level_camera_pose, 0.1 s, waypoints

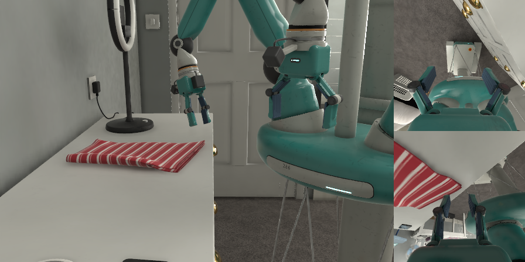R 4 253 1070, 22 93 -29, 79 1 61, 40. L 180 155 626, 0 100 0, -68 0 73, 96. Camera 1127, 0 26 97, 100 1 0
R501563518522593471579501561040 L545539407500600500432500573096

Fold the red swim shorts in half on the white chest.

R499559518520595476568505574080
